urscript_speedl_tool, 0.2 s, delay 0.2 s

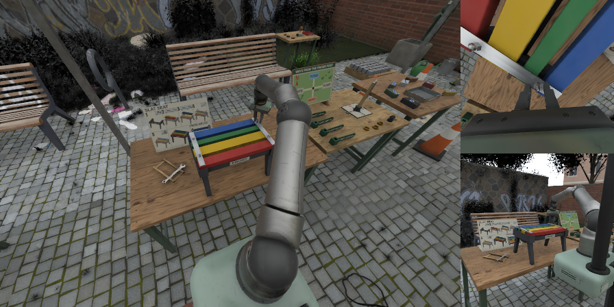R 160 586 779, 4 100 6, -89 1 46, 24. Camera 861, 0 75 67, 100 0 0

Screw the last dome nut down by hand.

speedl(in_tool([0.001, -0.001, 0.003, -0.01, 0.01, 0.00]), a=5)
rq_move(200)
